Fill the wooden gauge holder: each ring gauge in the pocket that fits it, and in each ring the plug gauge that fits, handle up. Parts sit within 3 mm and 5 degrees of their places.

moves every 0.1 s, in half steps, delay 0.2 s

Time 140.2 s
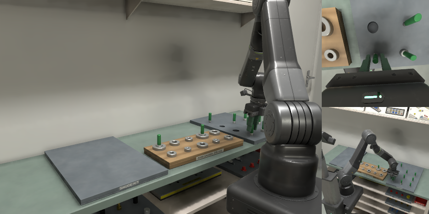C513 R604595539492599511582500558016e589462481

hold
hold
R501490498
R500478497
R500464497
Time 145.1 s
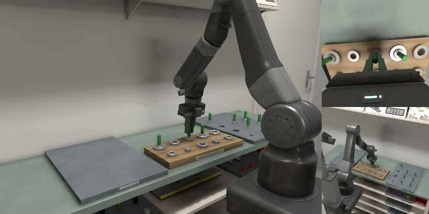C513 R529592517492599511582500558014e552457461

hold
hold
R501498498
hold
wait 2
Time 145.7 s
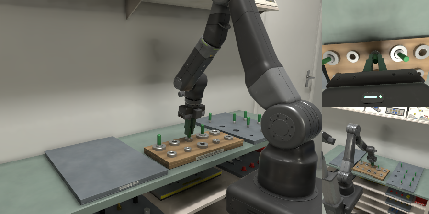C513 R529592517492599511582500558014e552458462

R501498498500500500512
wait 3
R501496498
R501488498
R501474498
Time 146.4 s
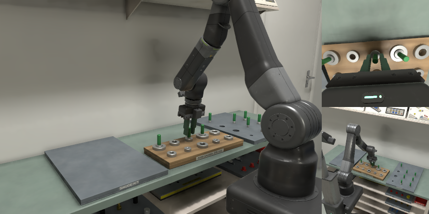C513 R529592517492599511582500558026e552458462

R501454498
R504444505500500500503
R510450517
R519464538
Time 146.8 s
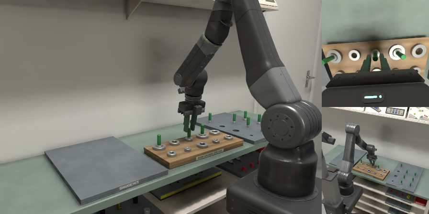C513 R529585518492599511582500558026e556454457

R531478564
R541490583
R547498592
R548498595
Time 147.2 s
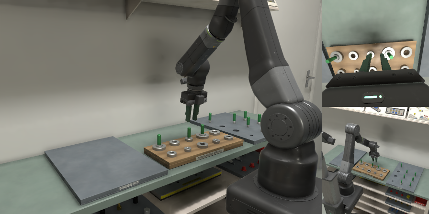C513 R534579528492599511582500558029e559455461

R546498594
R547500592
R549500594
R548498595
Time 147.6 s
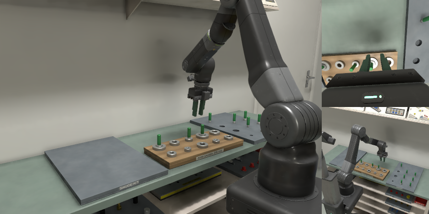C513 R544579549492599511582501558029e562461474

R548498595
R546498594
R546498591
R544500587
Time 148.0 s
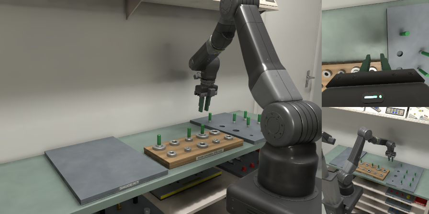C513 R554579569492599511582501558029e566470488

R539504577
R531510564
R522518545
R515524528
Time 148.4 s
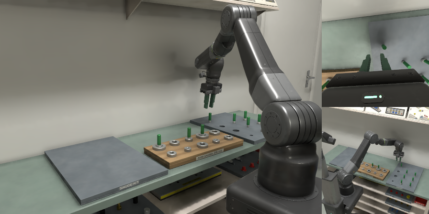C513 R563579588492599511582501558029e569481499

R506520512
R502512501
R500504497
hold
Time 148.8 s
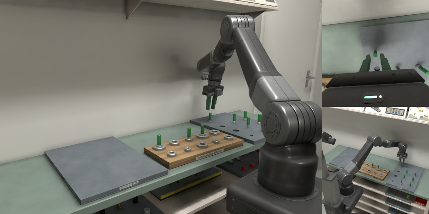C513 R565584593492599511582500558029e570485503

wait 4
R500496497
hold
hold
hold
R498508496
R498522496
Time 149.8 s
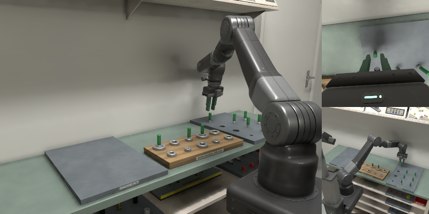C513 R565585593492599511582500558029e570485503

R500536497
R500544497
R500538497
R500522497
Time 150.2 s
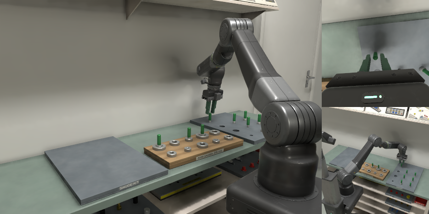C513 R565592593492599511582500558029e569488505

R500508497
R500502497
hold
R501498498500500500471
